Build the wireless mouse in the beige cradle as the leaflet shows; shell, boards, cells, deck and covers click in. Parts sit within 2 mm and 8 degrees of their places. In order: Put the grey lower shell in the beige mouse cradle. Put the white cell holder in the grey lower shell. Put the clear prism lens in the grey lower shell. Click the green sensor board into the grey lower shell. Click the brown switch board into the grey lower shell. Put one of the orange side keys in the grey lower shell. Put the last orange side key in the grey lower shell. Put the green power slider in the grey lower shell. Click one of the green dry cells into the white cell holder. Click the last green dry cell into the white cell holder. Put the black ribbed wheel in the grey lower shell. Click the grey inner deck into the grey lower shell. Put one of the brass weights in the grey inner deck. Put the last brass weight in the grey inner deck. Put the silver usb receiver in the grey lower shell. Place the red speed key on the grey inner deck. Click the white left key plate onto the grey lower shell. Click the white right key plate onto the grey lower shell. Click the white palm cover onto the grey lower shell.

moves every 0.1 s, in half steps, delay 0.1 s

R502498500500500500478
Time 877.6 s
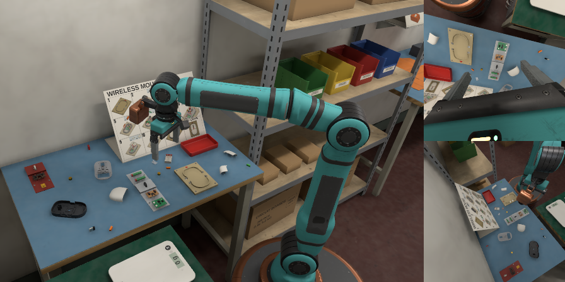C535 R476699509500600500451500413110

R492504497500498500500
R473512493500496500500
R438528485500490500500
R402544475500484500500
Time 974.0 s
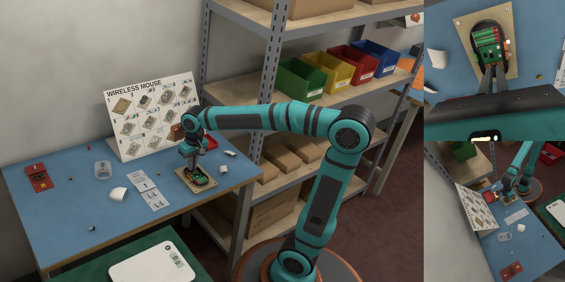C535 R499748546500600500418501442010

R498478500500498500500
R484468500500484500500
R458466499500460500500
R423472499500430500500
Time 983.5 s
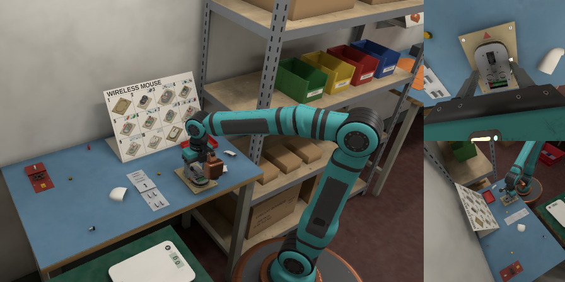C535 R503749540500600500582500558072

hold
hold
R500498500500500500473
hold
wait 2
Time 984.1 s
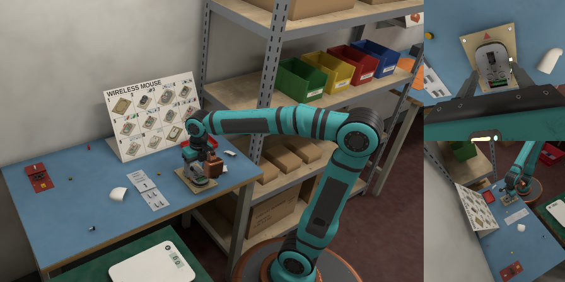C535 R503749540500600500582500558072

hold
hold
R502500500
R502506500
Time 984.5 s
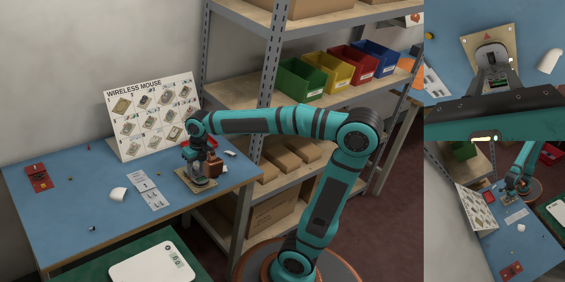C535 R503749540500600500582500558045

R502512500
R502518500
R502520500
R502526500
R502528498
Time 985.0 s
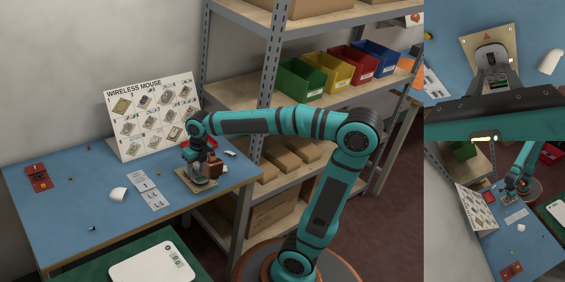C535 R503750540500600500582500558045

R502528498
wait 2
R502508498
R502488498
R496468498
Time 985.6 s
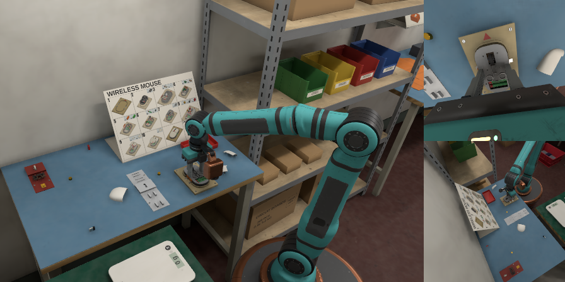C535 R503750541500600500582500558045

R484450500
R448448500
R405462501
R366482504
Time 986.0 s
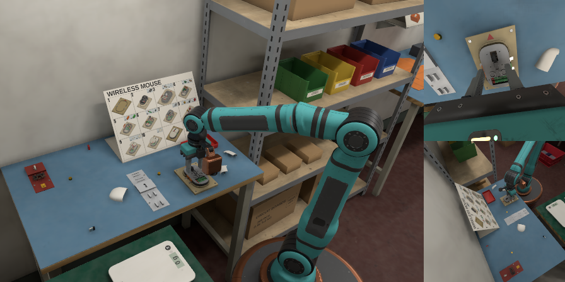C535 R500744540500600500582500558045

R347496504500500500482
R358512504
R381526502
R426530501
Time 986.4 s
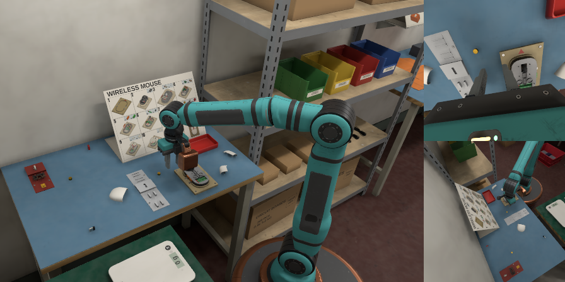C535 R474743541501600500582499557027

R464528500
R490516501
R500510500
hold
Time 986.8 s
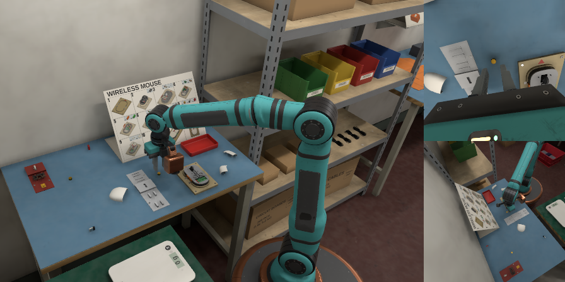C535 R467748541500600500582500557027

hold
hold
hold
R498516504
R495532509
